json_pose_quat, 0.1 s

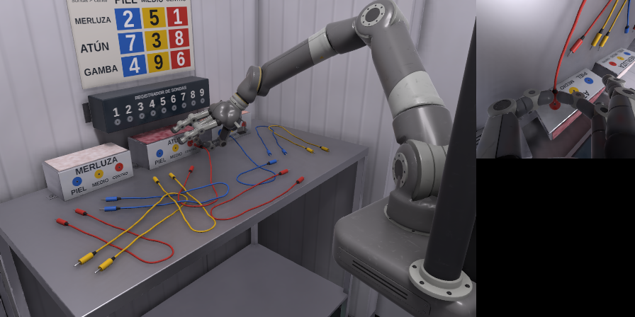R 743 135 49, 32 62 -72, -12 78 62, 4, tips 0 -15 159, 30 95 177, 0 11 161, -30 94 177. Base. Camera -266 682 475, 76 -52 -39, -58 -82 -2
{"arm": {"position": [0.743, 0.135, 0.049], "rotation": [0.171, -0.003, 0.927, 0.333], "gripper": 0.004, "thumb": [0.000, -0.015, 0.159], "index": [0.030, 0.095, 0.177], "middle": [0.000, 0.011, 0.161], "ring": [-0.030, 0.094, 0.177]}, "base": [0.000, 0.000, 0.000]}

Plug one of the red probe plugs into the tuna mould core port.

{"arm": {"position": [0.750, 0.136, 0.050], "rotation": [0.173, -0.002, 0.927, 0.333], "gripper": 0.000, "thumb": [0.000, 0.002, 0.148], "middle": [0.000, -0.014, 0.144]}}
